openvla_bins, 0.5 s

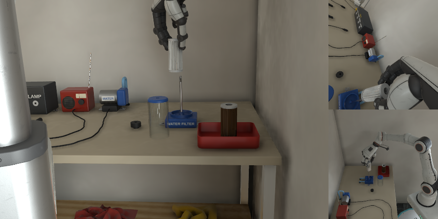R 33 -203 1047, 22 90 38, -59 -18 78, 35, tips 21 38 176, 33 94 178, 9 94 177, -15 61 79, -31 59 72. Camera 1131, -4 -97 -25

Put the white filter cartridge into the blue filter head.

137 125 130 128 117 126 38 128 128 128 128 128 128 128 128 128 128 128 128 128 128 128
